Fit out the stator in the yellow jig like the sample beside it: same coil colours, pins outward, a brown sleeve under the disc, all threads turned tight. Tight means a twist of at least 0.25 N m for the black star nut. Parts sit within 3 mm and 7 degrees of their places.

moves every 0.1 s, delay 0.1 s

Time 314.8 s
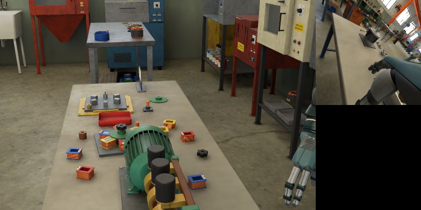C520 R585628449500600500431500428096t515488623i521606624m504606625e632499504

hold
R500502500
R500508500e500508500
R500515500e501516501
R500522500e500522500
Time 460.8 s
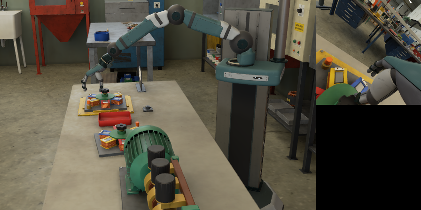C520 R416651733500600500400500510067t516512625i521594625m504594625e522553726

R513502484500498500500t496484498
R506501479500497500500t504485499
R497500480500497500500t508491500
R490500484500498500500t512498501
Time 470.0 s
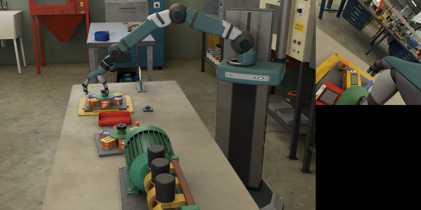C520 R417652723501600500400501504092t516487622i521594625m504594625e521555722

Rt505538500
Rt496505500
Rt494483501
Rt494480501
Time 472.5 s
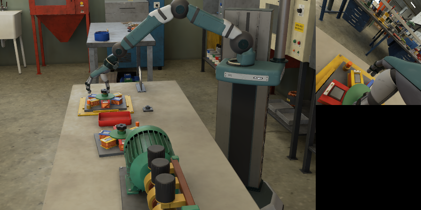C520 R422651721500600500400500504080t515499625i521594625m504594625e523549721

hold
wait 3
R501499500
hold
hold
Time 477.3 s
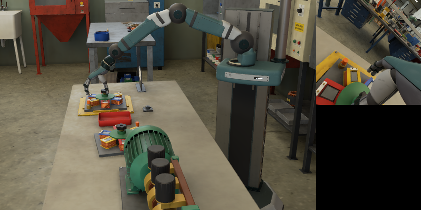C520 R419652724503600499400504507087t518495624i521597625m504597625e521554723

Rt482533498
R493501498t482532498
R491500499
R479499502501498503500t482531498
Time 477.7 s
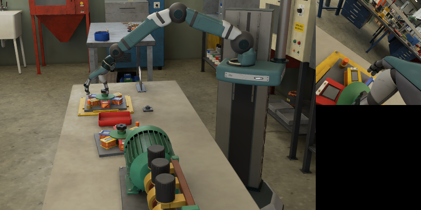C520 R420652724504600499400504507086t517496624i521597625m504597625e521554723

R468498505501498505500t482531498
R470497505501499505500t481536499
R495504502500500499500t478543501i500501500 B500500500
R497505500t476548502
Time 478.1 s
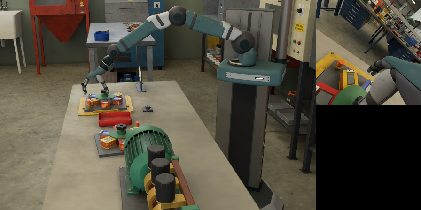C520 R416652726501600499400501507096t523480620i521597625m504597625e521556724

Rt475545500
hold
R489504498501498502500t474541499
Rt473541499
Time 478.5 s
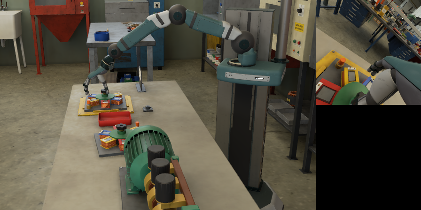C520 R418652726504600499400504508094t523489623i521598625m504597625e521556724

R490503497
Rt472540498
R491503496
hold
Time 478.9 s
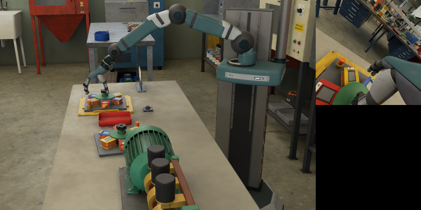C520 R418652726504600498400504509093t523489623i521598625m504597625e521555724

R491503495t472538498
R491502495t472537498
R492502495t472536498
R492502495t473535498
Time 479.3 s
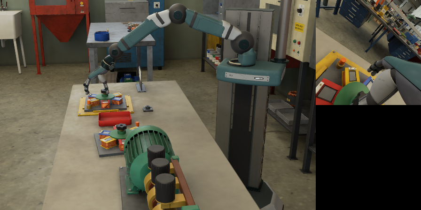C520 R419652726504600498400504509092t521491623i521598625m504597625e521554723

R493502495501497501500
Rt473534498
Rt473533498
Rt473532498
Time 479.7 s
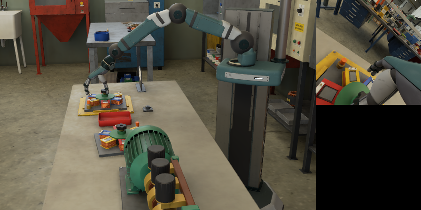C520 R419652725504600498400504508091t520492624i521598625m504597625e521554723

Rt473531498
hold
Rt473531498
Rt473530498
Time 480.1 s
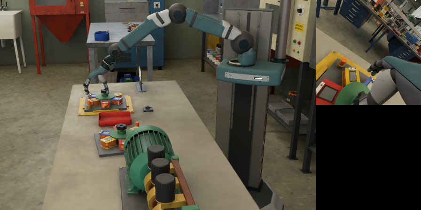C520 R419652725503600498400504508091t520492623i521598625m504597625e521554723

hold
Rt473529498
hold
hold
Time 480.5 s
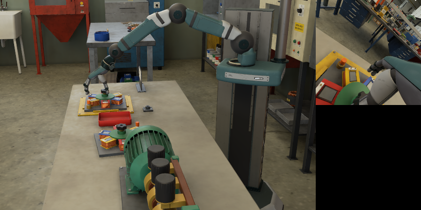C520 R419652725503600498400504508091t520492623i521598625m504597625e521554723

Rt472528498
hold
Rt472527498
hold
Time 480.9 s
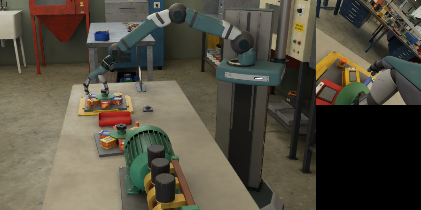C520 R419652725503600498400504508091t520492623i521598625m504597625e521554723

hold
R492502494t472527498
R492502493
R491502492t472526498
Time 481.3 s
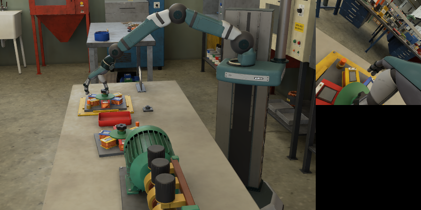C520 R419652725503600498400504509092t519491623i521598625m504597625e521554723

R490502492
R490501492501497501500
R490501492
R489501492
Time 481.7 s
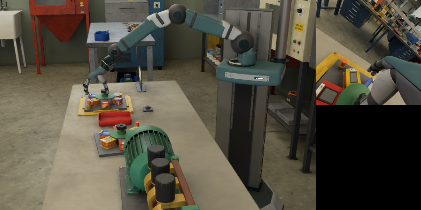C520 R418652724504600498400504508093t515490623i521598625m504597625e521555723

R489501492501497502500
Rt478528499
hold
Rt480528500
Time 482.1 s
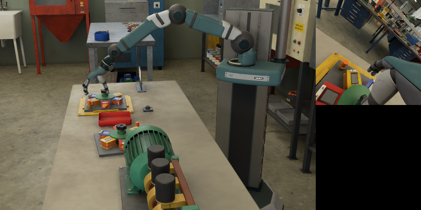C520 R418652723503600498400503507094t512489622i521598625m504597625e521555722

Rt481529500
Rt482530500
hold
Rt484531501
